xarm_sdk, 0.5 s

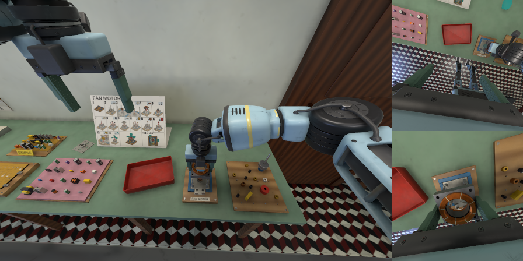R 446 -5 125, 0 -1 -100, -1 -100 1, 78. L 377 212 463, 0 0 -100, 0 -100 0, 110. Base. Head 2 42. Camera 145 3 608, 74 3 -67, 3 -100 0
right.set_servo_cartesian([445.9, -5.5, 124.7, 179.6, 0.0, -0.5])
right.set_gripper_position(600)
left.set_servo_cartesian([377.4, 211.8, 463.2, 179.9, 0.1, 0.1])
left.set_gripper_position(850)
base.move(0.0, 0.0, 0.0)
head.move(1.9, 42.1)

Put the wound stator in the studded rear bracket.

right.set_servo_cartesian([446.8, -5.7, 115.0, 179.6, 0.0, -0.5])
right.set_gripper_position(539)
left.set_servo_cartesian([376.9, 211.9, 463.3, 179.9, 0.1, 0.1])
base.move(0.2, 0.1, 0.0)
